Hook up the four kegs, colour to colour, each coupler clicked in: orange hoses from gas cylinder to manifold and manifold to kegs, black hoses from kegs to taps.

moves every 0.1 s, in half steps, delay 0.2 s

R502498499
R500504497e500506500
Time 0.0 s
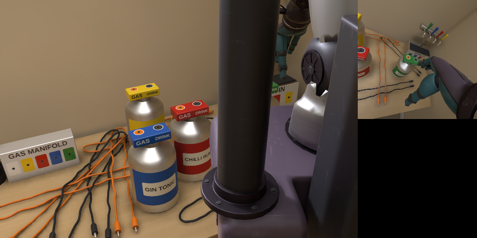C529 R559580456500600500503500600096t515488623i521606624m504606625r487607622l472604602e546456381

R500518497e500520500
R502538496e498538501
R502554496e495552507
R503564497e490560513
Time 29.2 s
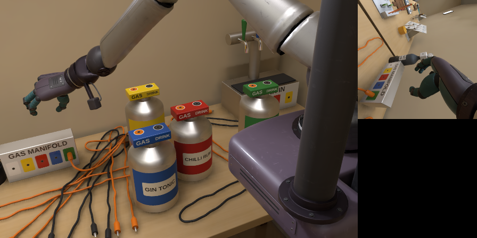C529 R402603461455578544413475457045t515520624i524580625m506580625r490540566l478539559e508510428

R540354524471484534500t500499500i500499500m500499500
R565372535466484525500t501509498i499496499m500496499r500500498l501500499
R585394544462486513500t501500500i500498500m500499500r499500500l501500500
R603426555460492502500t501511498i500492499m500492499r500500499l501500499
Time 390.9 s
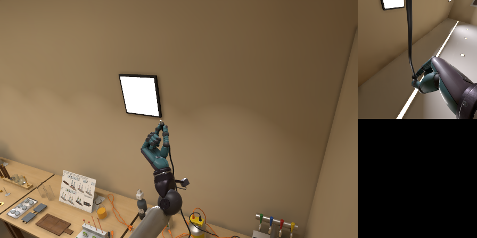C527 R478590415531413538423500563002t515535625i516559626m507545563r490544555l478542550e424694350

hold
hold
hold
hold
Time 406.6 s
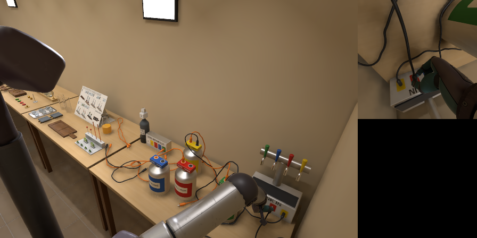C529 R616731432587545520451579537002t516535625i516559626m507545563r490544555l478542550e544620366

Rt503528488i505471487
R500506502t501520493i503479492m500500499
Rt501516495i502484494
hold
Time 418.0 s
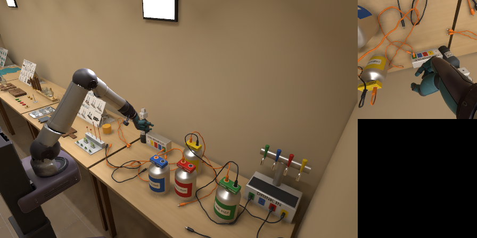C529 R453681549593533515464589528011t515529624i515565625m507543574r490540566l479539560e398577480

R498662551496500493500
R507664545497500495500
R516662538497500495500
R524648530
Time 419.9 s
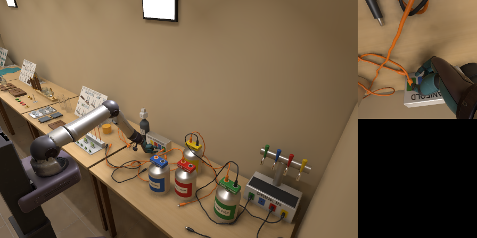C529 R460737566596526513471593523011t515529624i515565625m507543574r490540566l479539560e405624507

R521504502
R531506504
R538508506
R538506506
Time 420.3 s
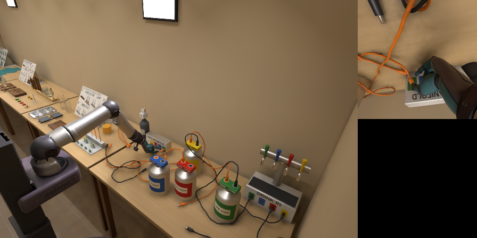C529 R463737566596526513471593523011t515529624i515565625m507543574r490540566l479539560e406626507

R534504505
R523502501
R512500500
hold
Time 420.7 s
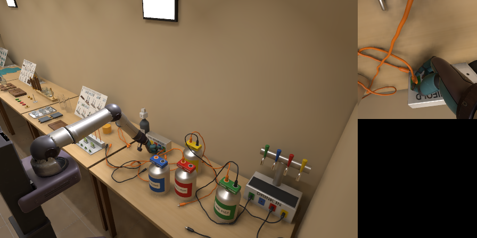C529 R468738567596526513471593523011t515529624i515565625m507543574r490540566l479539560e408629506

hold
hold
Rt500505500i500495500
hold
R500498498i500495500
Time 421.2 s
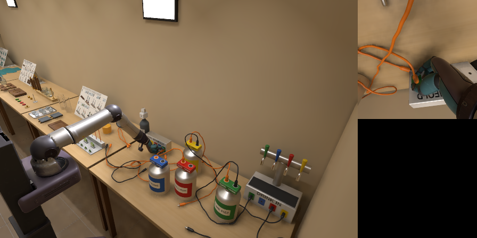C529 R469739568596526513471593523010t515529624i515565625m507543574r490540566l479539560e408629505

Rt500504500i500499500
Rt500504500
Rt500502500
Rt501510497i502487496m500500499r500500499l500500499
Rt502520492i504475491m500500497r500500497l500500497
Rt503529487i506468485l501500497
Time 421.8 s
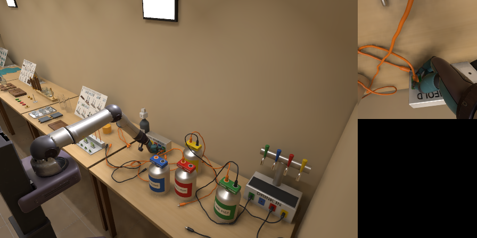C529 R469739568596526513471593523002t515535624i516561626m507543573r490540566l479539559e408629505

Rm500500497r500500497
Rt503529486i506469485m500500497r500500497l501501497
Rm500500497
Rm500500497r500500497
Rt503528487m500500497r500500497l500500498
hold
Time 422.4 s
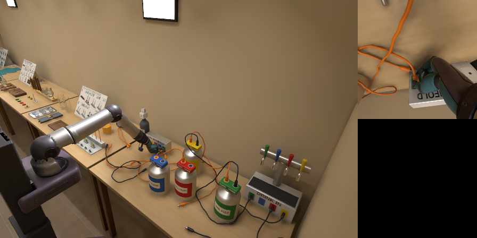C529 R469739568596526513471593523001t515536624i516560626m507544568r490540560l479540554e409630505

R497498496m500500497r500501497l500500498
R494498493
R492498491
R491498487m500501498r499501499l500501499
R489498486
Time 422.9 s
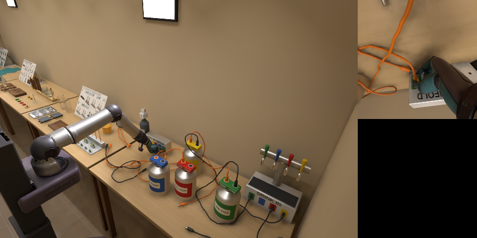C529 R469739568596526513471593523001t515536624i516560626m507544565r490541557l479540552e409629505

R487500484
R484500483t506528487r500502499l500501499
R482500481
R481500479
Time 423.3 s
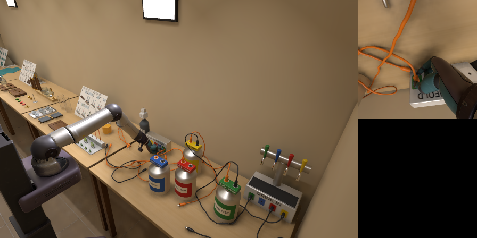C529 R469738567596526513472593524001t512537623i516561626m507545563r490541557l478541551e408628505

R481500479
R487500484
R491500486
R491498486
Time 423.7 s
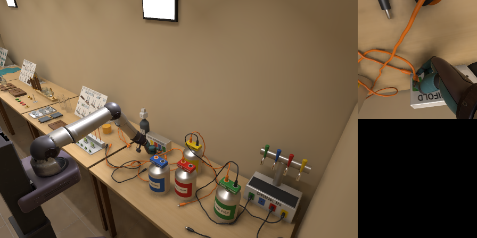C529 R466739564596526513471593524001t514537624i516560626m507545563r490543556l478542551e408626505

R491498487t507528487e493492504
R494498491
hold
hold
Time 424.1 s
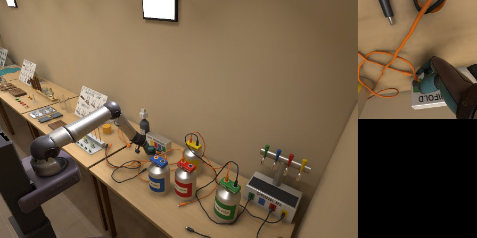C529 R464739562596526513471593523001t515536624i516560626m507545563r490543556l478542551e407625505

hold
hold
hold
hold
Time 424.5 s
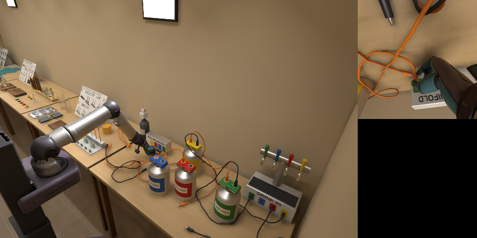C529 R464739562596526513471593523001t517536624i516560626m507545563r490543556l478542551e407625506

R497498496
R491496496
R478496494
R462494495
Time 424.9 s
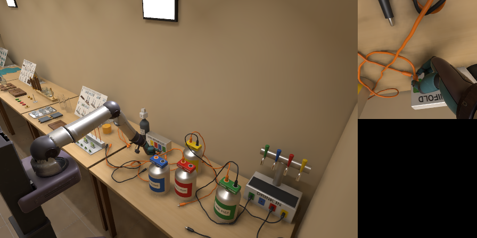C529 R464739562596526513471593523001t517536624i516560626m507545563r490543556l478542551e407624506

R448492496500498500500
R433490502
R422490508500498500500
R414492518t503528487
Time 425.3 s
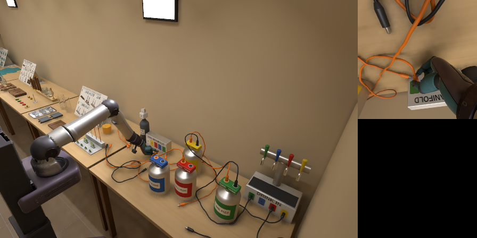C529 R458738562596526513471593523001t517536624i516560626m507545563r490543556l478542551e405623507

R413494526500498500500
R417496535498498502500
R425498544498496502500
R443500559
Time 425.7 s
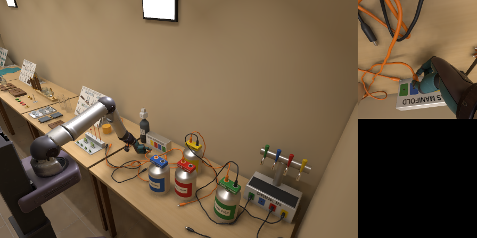C529 R443737566595527515471593523001t516536624i516560626m507545563r490543556l478542551e399620511

R463504567
R492506563500498500500
R515508552
R528504535
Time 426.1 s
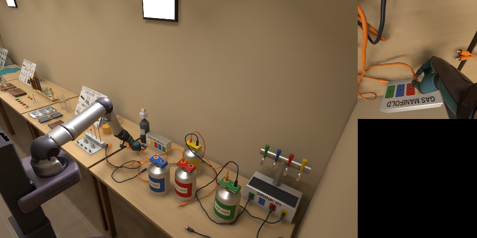C529 R436737575595527516470593522001t516536624i516560626m507545563r490543556l478542551e395623514

R527502523
R518500510
hold
hold
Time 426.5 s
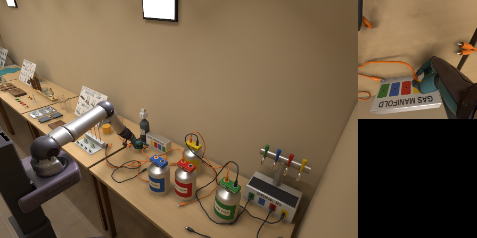C529 R440739581595528516469593521001t516536624i516560626m507545563r490543556l478542551e396629514

hold
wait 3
R502498502
R505498505498500500500
R508500509498502502500
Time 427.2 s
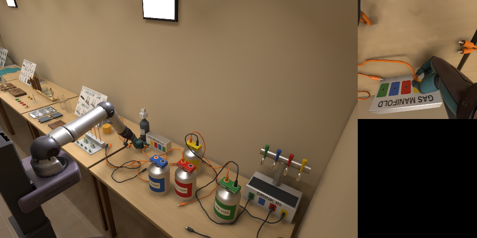C529 R440739582595528516469593521001t516536624i516560626m507545563r490543556l478542551e396629514

R508500509
R508498511
R508498509
R510496510
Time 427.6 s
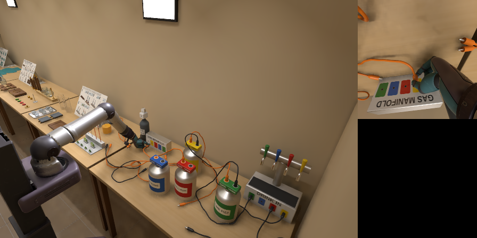C529 R441739583595529515469593521001t516536624i516560626m507545563r490543556l478542551e397631514

R510498508
R510498510
R510498508
R508496511
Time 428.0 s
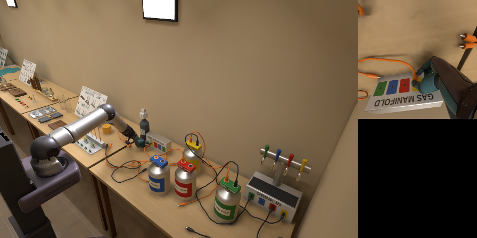C529 R443739585595529515469593521001t516536624i516560626m507545563r490543556l478542551e397633514

R508494511
R511494512
R511494512
R511494514
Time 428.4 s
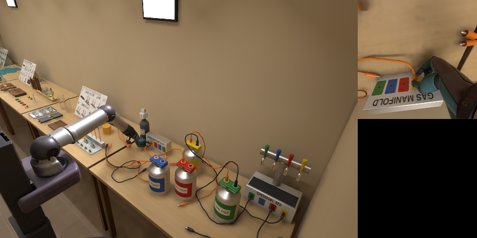C529 R444739587595529515468593521001t517536624i516560626m507545563r490543556l478542551e397634514

R513494516
R515494515
hold
R513494512
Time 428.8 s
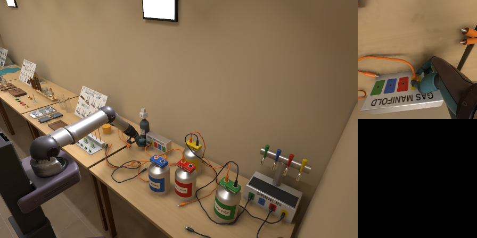C529 R444739588594529515468593520001t519536624i516560626m507545563r490543556l478542551e397636514

hold
hold
hold
R507492505t499521492i503478491
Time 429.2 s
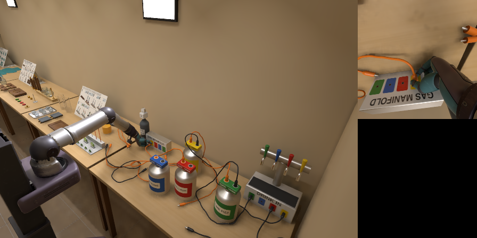C529 R445739589594529515468593520001t520536624i517560625m507545563r490543556l478542551e397638514

R504492501502500498500t500506498i501493498
R502492498t500499500i500501500
R499494494t500497500i500503500
R496494491t499494500i500505500m500500501
R489494486t496493500i499504499m500498504r500499502l500499501
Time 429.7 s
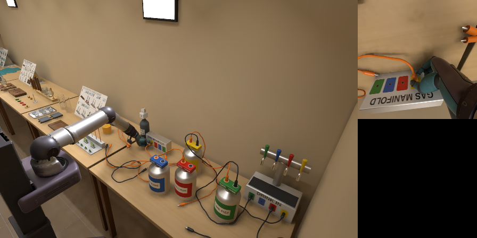C529 R445739589595529515469593520004t520535624i516562626m507545563r490543556l478542551e397637514

R470482484t496495500i499503499m500498507r500498506l500498505
R451466479i499501500m499499507r500498505l500498504
R434434467t498500500i500499500m499500506r500497505l501499506
R429406451m499501504r500498503
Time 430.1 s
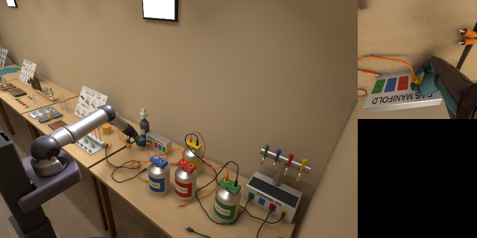C529 R441736587595528515469593521012t517528624i515567625m507543569r490541561l478540554e396632515

R435380434m500500502r500499503l501500504
R447364421m500501502l500500502
R458354413
R463354412r500501501
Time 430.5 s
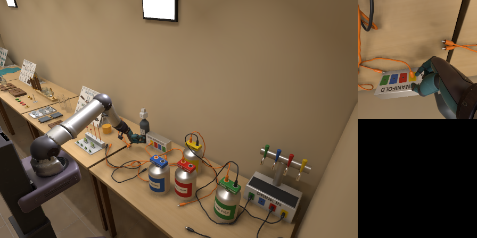C529 R432722580595528516469593521011t516528624i516566625m506543573r490539564l479539558e394617513

R467366417m500500501r500501501
R467382427r500501501
R472406442r500500501
R475430458
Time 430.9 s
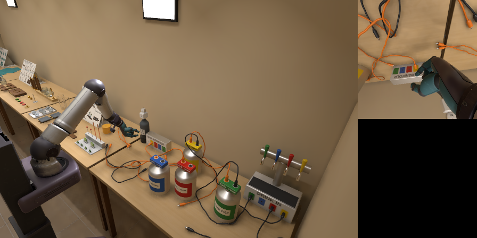C529 R425698565595528516469593521011t515528624i516566625m506543574r490540565l478539559e392589498

R485456475
R493478485
hold
hold
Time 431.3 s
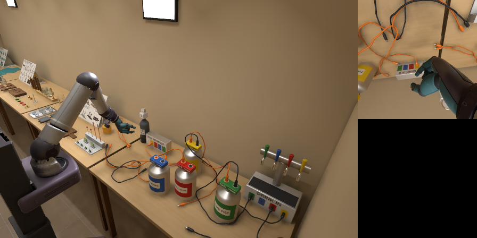C529 R421689560595528515469593521011t515528624i516566625m506543574r490540566l478539559e390581493

hold
B501499500
B508495500
B521487501
B534479502
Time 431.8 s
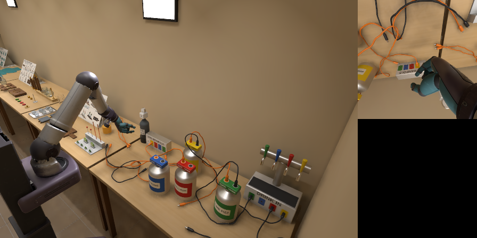C529 R421689560595528515469593521011t515528624i516566625m506543574r490540566l478539559e389581492

B541475502
B539477501
B529483501
B514491501
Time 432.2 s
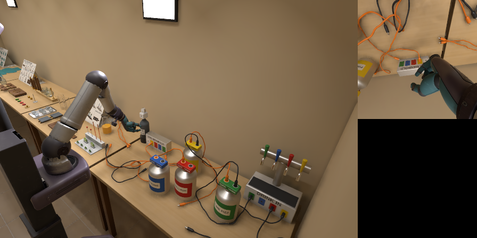C529 R437689566595528515469593521011t515528624i516566625m506543574r490540566l478539559e407581499

hold
hold
hold
hold
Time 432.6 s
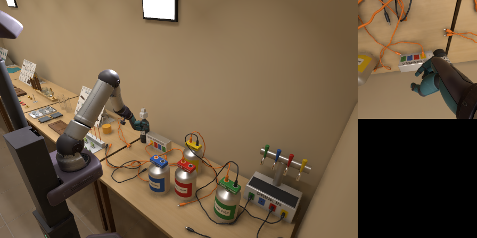C529 R442688568595528516469593521011t515528624i516566625m506543574r490540566l478539559e411580500

hold
hold
hold
R514480491501498494500
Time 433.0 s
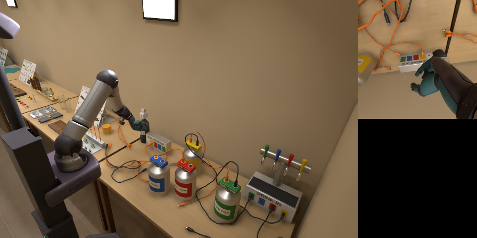C529 R442689568595528515469593520011t515528624i516566625m506543574r490540566l478539559e411581500

R534458485500494488500
R561434471496490478500
R583418458492486471500
R600412443485486464500
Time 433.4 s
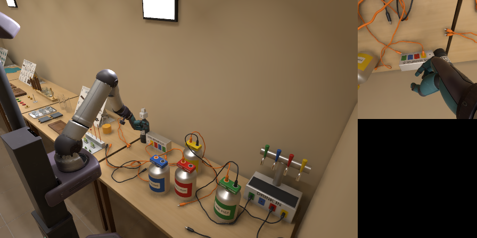C529 R445685567595525517472594520011t515528624i516566625m506543574r490540566l478539559e410578497

R610412430480484461500
R614416419474484461500
R614422411469484459500
R612432401463486461500
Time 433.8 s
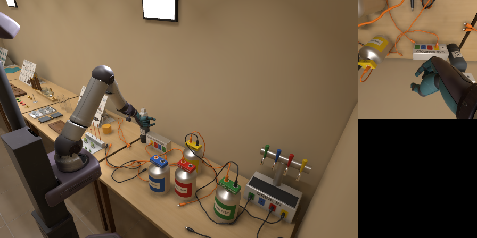C529 R459673560597510523487598512011t515528624i516566625m506543574r490540566l478539559e409572491

R609440394459486461500
R605450386454486465500
R600458379450486465500
R593470375445488469500
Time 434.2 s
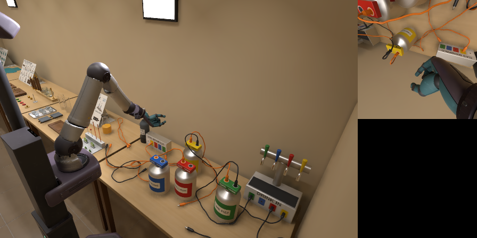C529 R477660546595494531508599492011t515528624i516565625m506543574r490540566l478539559e408567482

R586480372443488471500
R579492367438490476500
R572504365437490480500
R564514364434488485500
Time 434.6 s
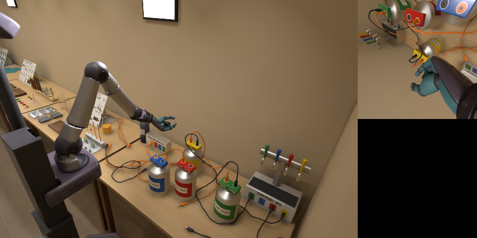C529 R493654527590488541528590465011t515528624i516565625m506543574r490540566l478539559e408565477

R556526364432488489500
R546540364433488493500
R538550366434488497500
R528562368435488503500
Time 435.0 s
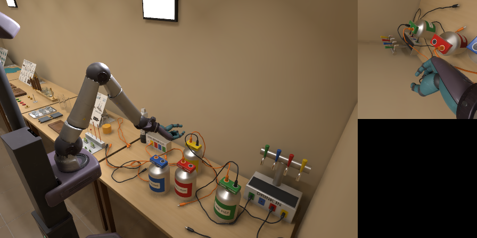C529 R505657503586499551539565435011t515528624i516565625m506543574r490540566l478539559e413566473

R520572371436488507500
R511584375437486511500
R502594381440486514500
R495604387442484518500
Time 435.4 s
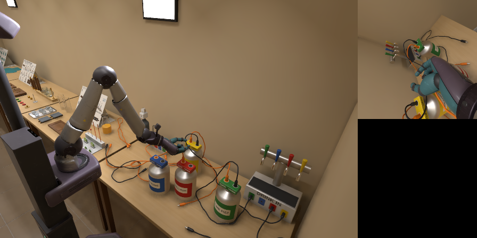C529 R509666484583517554544542420011t515528624i516565625m506543574r490540566l478539559e419569472

R488610394447484521500
R482620404452484524500
R478626413456484525500
R473636426461482526500e575592509
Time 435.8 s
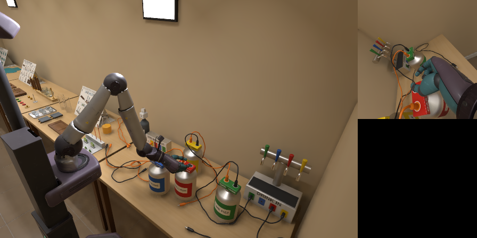C529 R509684466575542551548519414011t515528624i516565625m506543574r490540566l478539559e429577471

R471644439464482526500
R471650457470484524500
R474654475476486523500
R483642495481488518500
